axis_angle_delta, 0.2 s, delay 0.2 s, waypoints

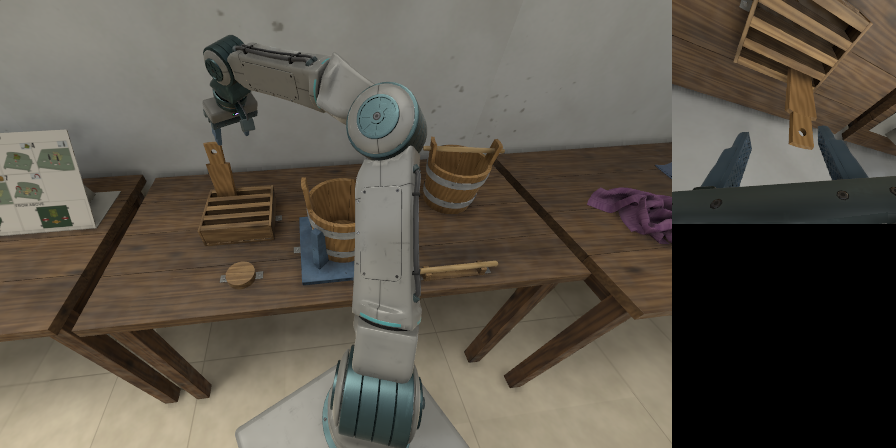R 714 -15 320, 48 6 -87, -14 99 -1, 65. Base. Camera -7 108 678, 60 -36 -71, -52 -85 0

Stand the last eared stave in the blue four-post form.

position: 8.9 4.2 0.2; rotation: -0.03 -0.29 -0.96 26.4
base: 0.0 0.0 0.0
